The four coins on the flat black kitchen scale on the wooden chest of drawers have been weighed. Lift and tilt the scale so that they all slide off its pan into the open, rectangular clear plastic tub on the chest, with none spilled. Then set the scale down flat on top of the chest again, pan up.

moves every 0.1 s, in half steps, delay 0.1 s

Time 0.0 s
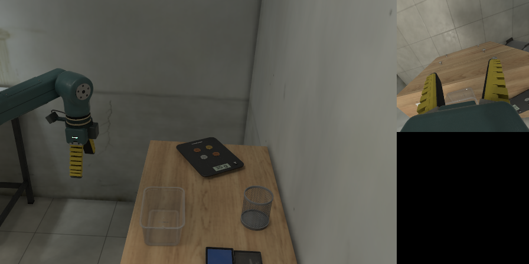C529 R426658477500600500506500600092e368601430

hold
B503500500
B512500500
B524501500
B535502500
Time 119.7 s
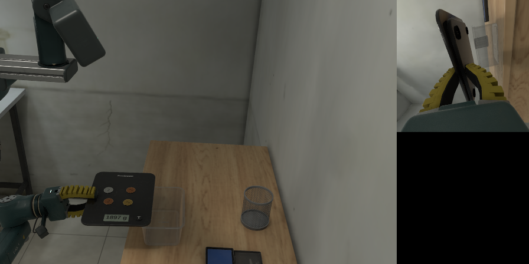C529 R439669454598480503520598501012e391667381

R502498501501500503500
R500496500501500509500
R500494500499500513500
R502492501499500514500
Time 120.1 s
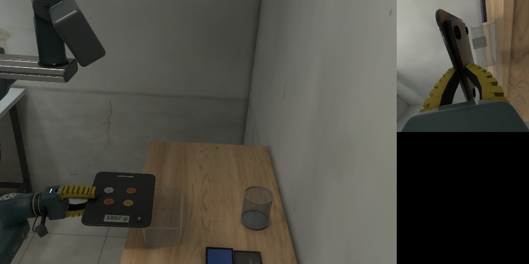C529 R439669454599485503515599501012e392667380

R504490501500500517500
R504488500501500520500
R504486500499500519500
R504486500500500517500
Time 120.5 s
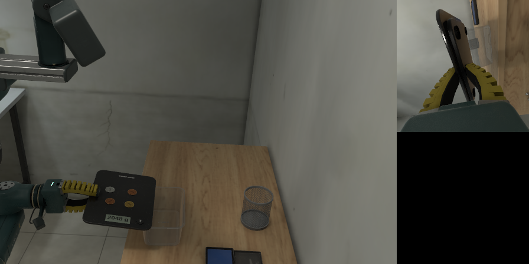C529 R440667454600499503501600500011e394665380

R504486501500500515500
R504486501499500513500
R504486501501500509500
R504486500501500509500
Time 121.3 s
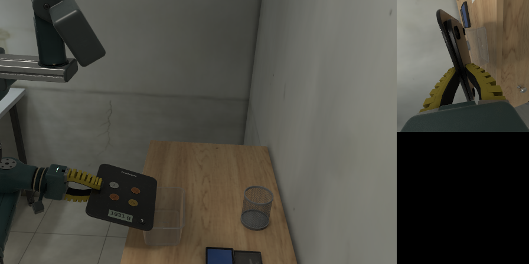C529 R442662454598520503480598499011e393663381

R508484501499500513500
R508484501499500513500
R506484500500500511500
R504488500501500509500
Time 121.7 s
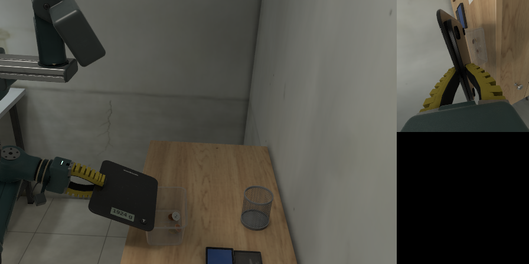C529 R444658454595531503469595499011e391662383

R504492500500500504500
Re495558530
R502498501500500500500
hold
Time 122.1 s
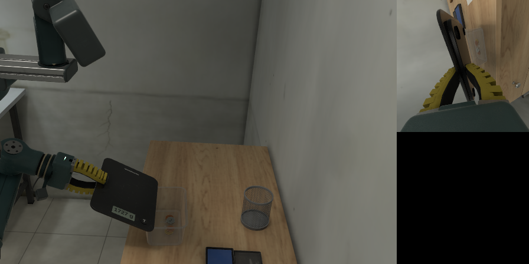C529 R445657454594535503465594499011e390662384

hold
R498500499500500494500
R496500500500500489500
R496500500500500483500
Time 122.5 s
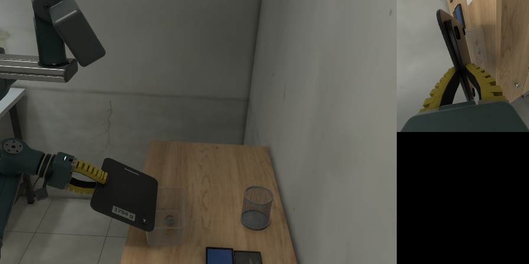C529 R445657454594534503466594499011e391662383

R493502502501500477500
R492504503502500473500
R494506509502500473500
R502506529501500477500
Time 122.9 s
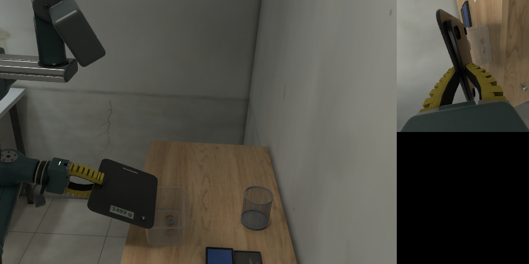C529 R443658454598520503480598500011e392663382

R505506552500500478500
R512508578500502483500
R517512593500502485500
R521512601501500487500
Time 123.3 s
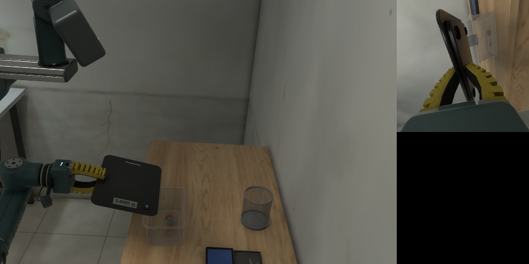C529 R444660465600505502495600500012e389669392

R520512602500500489500
R520512602500500489500
R521510605501500487500
R522512603501500487500
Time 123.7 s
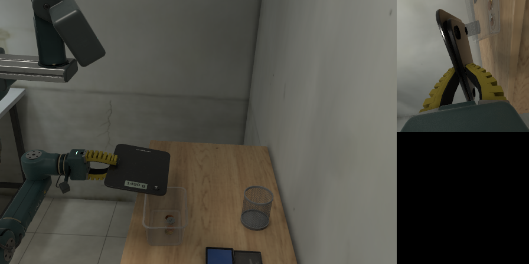C529 R448663487600496500504600500012e388673414

R520512602501500487500
R520512602500500489500
R521512601500500489500
R519514598500500489500
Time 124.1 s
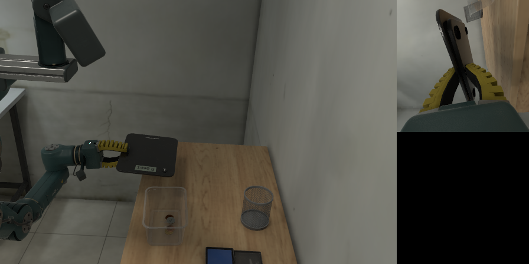C529 R453667512599487499513599500012e391671443

R518520591500500489500
R513532570
R510548547
R505562521500500504500
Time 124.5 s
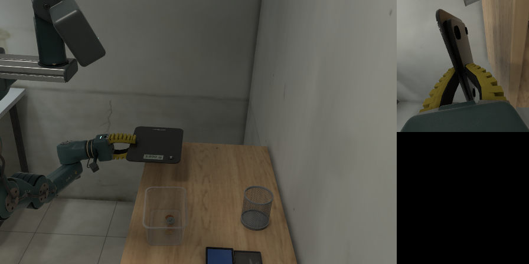C529 R457671528598481498519598500012e394666458

R503566508501500509500
R502558501499500513500
R503548499500500515500
R502532501500500517500
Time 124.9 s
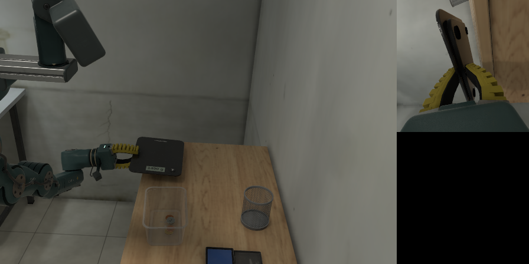C529 R457685531599487498513599500012e394663465

R502520501500500515500
R503514499500500511500
R503510499500500506503
hold
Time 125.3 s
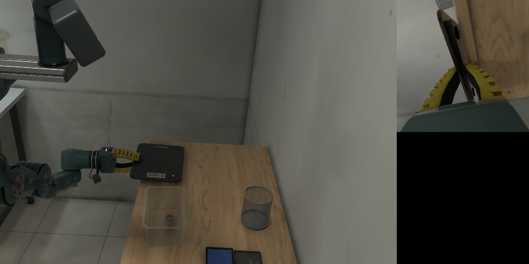C529 R458691531600499498501600500010e394664465

R500502500500500500514
hold
R496502500500500500520
R483500500
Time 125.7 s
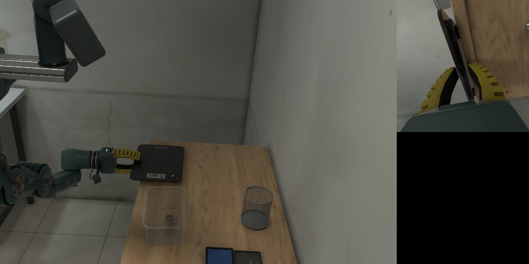C529 R458691531600500498500600500025e394664465

R470498499500500500527
R463492501
R463482501500500500531
R476456501
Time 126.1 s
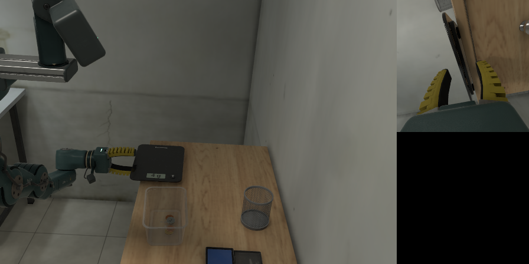C529 R451690531600500498500600500065e390664463

R490436498500502500522
R500438500
R502452501500500500500
R500474500
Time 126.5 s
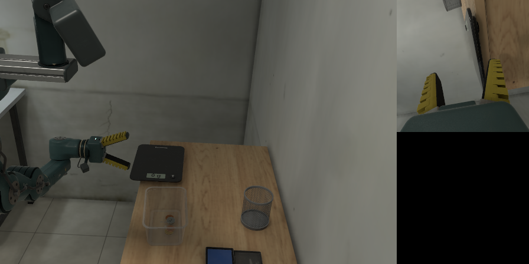C529 R449679531600500498500600500092e389664461

hold
R500500500
hold
hold
R506500500
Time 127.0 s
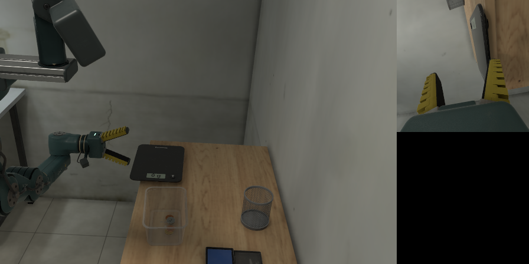C529 R449676531600500498500600500092e389664460

R513500501
R522500500
R528500500
R534500501
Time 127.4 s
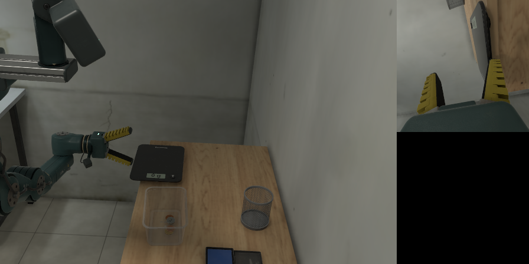C529 R453676531600500498500600500092e391664460

R537502499
R544502498
R544500498
R537500498
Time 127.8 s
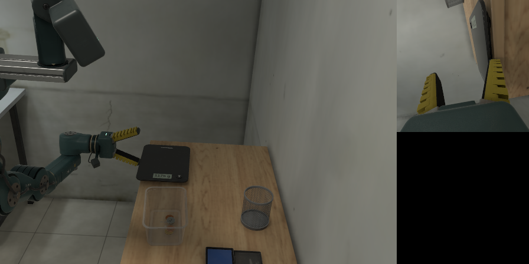C529 R460676531600501498499600500092e394664461

R524498499
R513498499
hold
hold
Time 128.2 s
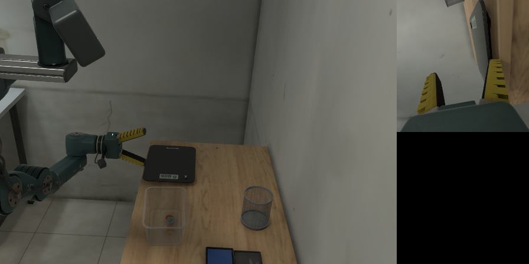C529 R463676531600501498499600500092e395664461

hold
R489496500
R474490501
R454484501
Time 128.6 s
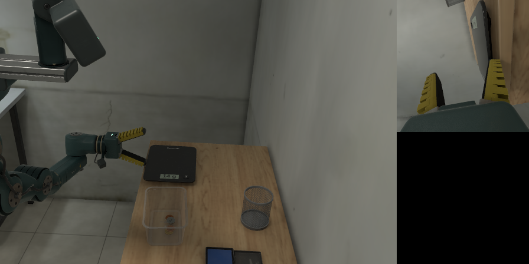C529 R462675531600500498500600500092e395664461

R440478500
R433476501
R437476503
R452482502
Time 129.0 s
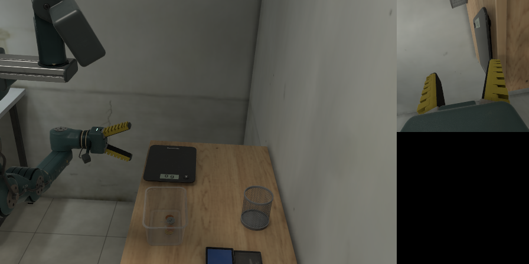C529 R448670531600500498500600500092e389664460

R468488500
R484494498
R496498500
hold
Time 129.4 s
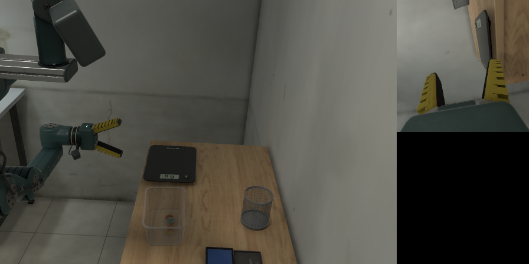C529 R443668531600500498500600500092e387664459

hold
hold
hold
hold
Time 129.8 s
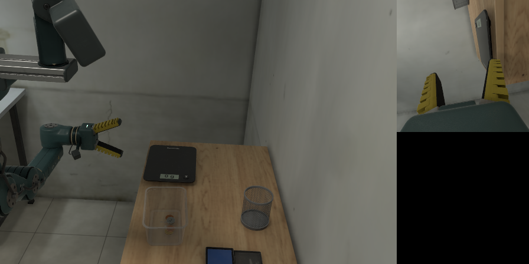C529 R443668531600500498500600500092e387664460

hold
hold
hold
hold
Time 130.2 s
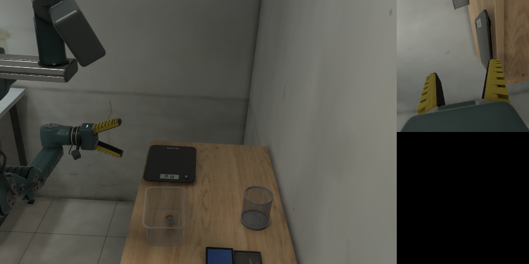C529 R443668531600500498500600500092e387664460

done
